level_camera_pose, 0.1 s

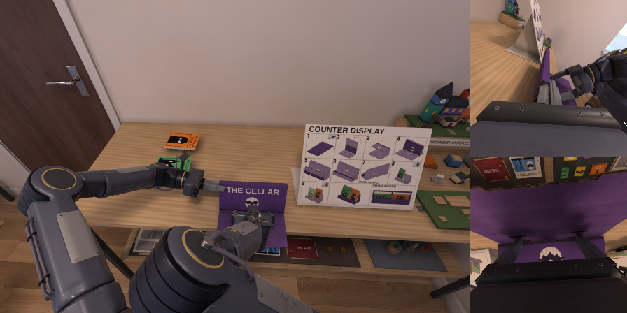R 60 683 409, 4 73 68, -100 0 6, 110. L -47 605 467, 98 16 -12, -6 -33 -94, 2. Base. Camera 1481, 0 70 72, 100 0 0
R515671352504573568400500506110 L488651367598516488494467406002 B500500500

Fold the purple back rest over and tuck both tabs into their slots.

R515672352504574567400500505110 L488654367598518488494468405000
